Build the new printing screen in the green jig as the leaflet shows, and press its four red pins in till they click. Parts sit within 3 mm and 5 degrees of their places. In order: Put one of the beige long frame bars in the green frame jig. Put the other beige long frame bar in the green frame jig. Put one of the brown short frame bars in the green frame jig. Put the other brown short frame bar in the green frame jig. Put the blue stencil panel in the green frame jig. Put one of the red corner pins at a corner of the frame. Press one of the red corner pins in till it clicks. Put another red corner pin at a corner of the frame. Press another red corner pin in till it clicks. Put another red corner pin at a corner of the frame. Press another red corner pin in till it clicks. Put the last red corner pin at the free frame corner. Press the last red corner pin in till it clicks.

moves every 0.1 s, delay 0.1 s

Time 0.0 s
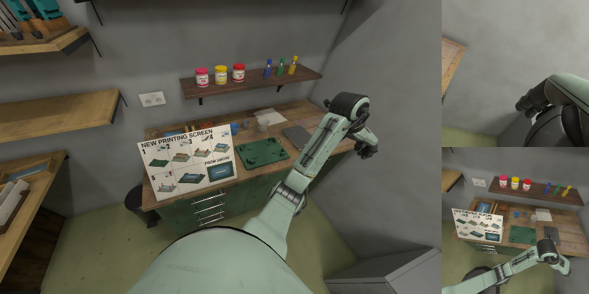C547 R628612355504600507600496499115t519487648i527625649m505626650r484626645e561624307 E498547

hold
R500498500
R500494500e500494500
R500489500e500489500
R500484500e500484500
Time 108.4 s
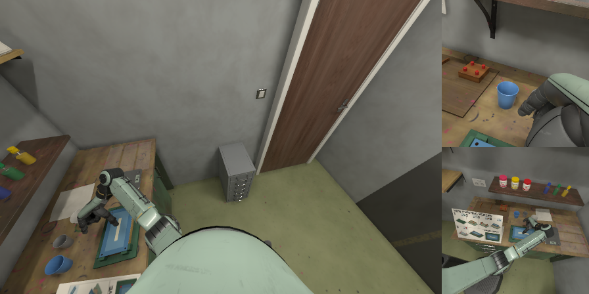C547 R366686297511590458404500473075t519492648i519620650m508552590r487548580e456646282 E498547

hold
R500499500500500500500
hold
R500500500
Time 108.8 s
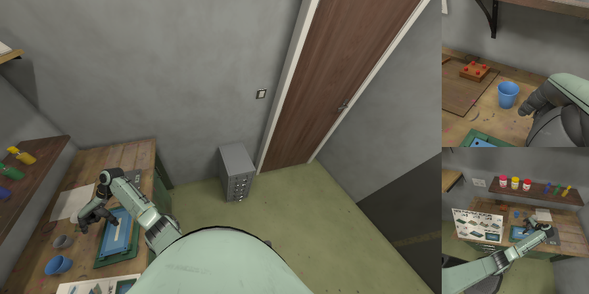C547 R366686297512590458404499472075t519492648i519620650m508552590r487548580e456646282 E498547

hold
R500499500 B501500501
B506500503
B513500508
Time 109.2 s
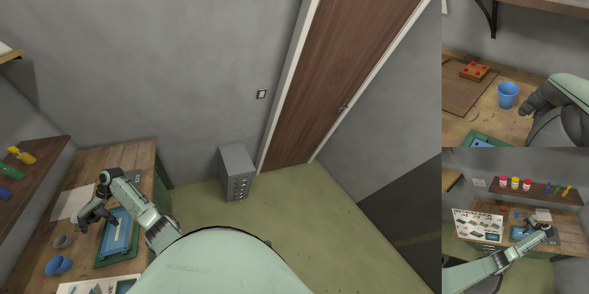C547 R366685297512590458404500472075t519492648i519620650m508552590r487548580e456646282 E498547

B521500513
B528500518
B535501522
R500501501 B541501526
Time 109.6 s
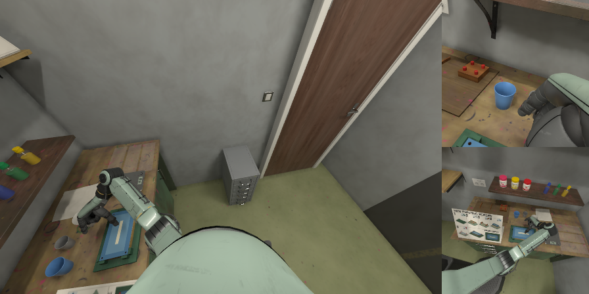C547 R366685297512590458404500472075t519492648i519620650m508552590r487548580e455646283 E498547

B547501528
B552502532
B555502535
B558502535
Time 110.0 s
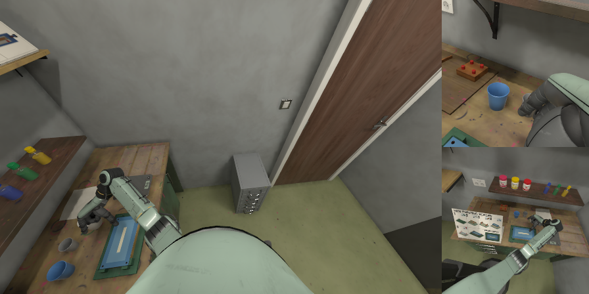C547 R366686297511590458404499472075t519492648i519620650m508552590r487548580e456646280 E498547

R499500500 B561502536
B563502538
B562502538
B561502538
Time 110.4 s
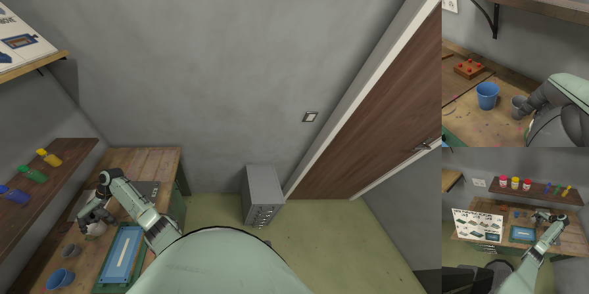C547 R366686297512590458404500472075t519492648i519620650m508552590r487548580e456646279 E498547

B560502537
B557502535
B553502533
B549502530
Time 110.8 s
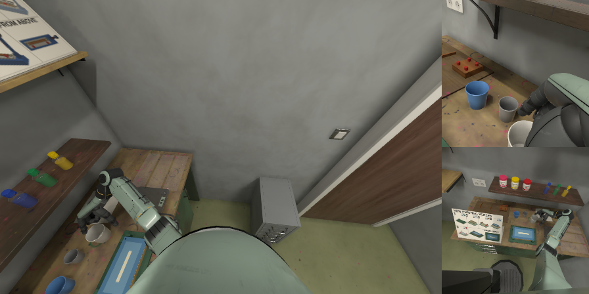C547 R366686297512590458404500472075t519492648i519620650m508552590r487548580e456646279 E498547

B544502526
B538501522
B532501518
R501499500 B525501515
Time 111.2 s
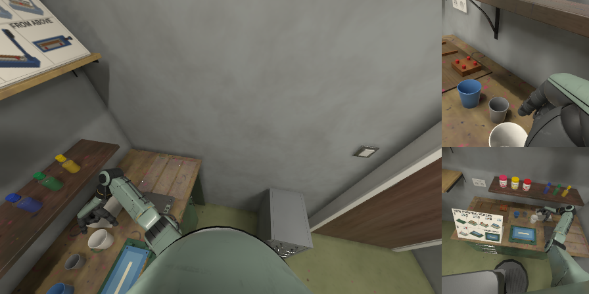C547 R366686296512590458404500472075t519492648i519620650m508552590r487548580e456646280 E498547

B517501510
B509501504
hold
hold
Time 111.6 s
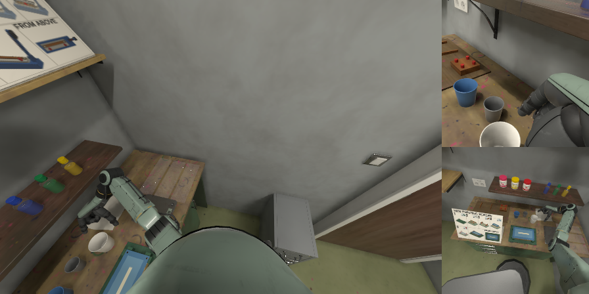C547 R366686297512590458404500472075t519492648i519620650m508552590r487548580e456646281 E498547

hold
hold
hold
B500500500
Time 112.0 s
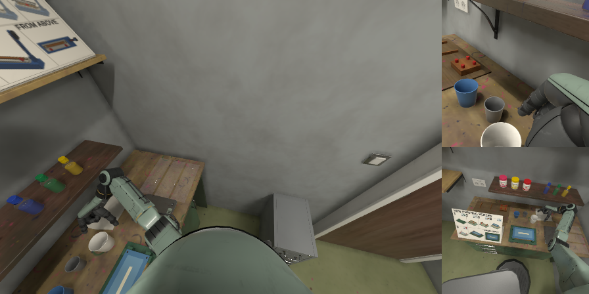C547 R366686297512590458404500472075t519492648i519620650m508552590r487548580e455646282 E498547

hold
Re500504500
R500499500e499508501
R500499500e499511501
